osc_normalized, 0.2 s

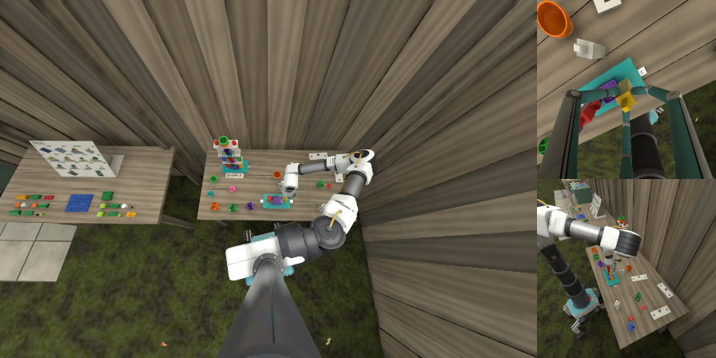R 319 -206 114, -1 1 -100, -97 -26 0, 26, tips 0 -20 199, 15 8 199, -19 10 199. Base. Camera 30 -22 1308, 35 -8 -93, -23 -97 0

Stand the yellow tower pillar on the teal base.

[0.001, 0.000, -0.029, 0.000, 0.000, 0.000, 0.88, 0.000, 0.000, 0.000, 0.000, 0.000, 0.000, 0.000, 0.000, 0.000, 0.000, 0.000, 0.000]
